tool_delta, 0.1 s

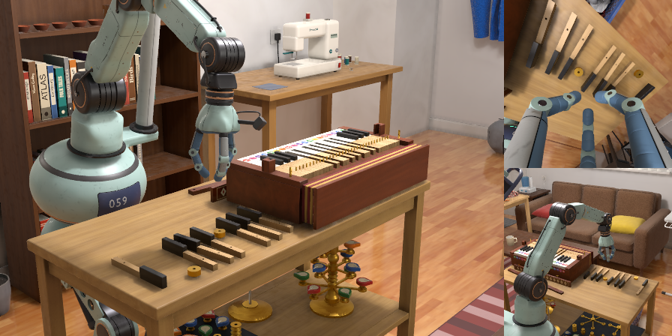R -82 444 1387, -7 99 -8, -62 -11 -78, 25, tips 0 -21 147, 18 11 147, -17 10 146. Base. Camera 602, 0 30 95, 100 1 0

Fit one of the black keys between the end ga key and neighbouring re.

R498545537497501499501i500500500m500499500 B500500500
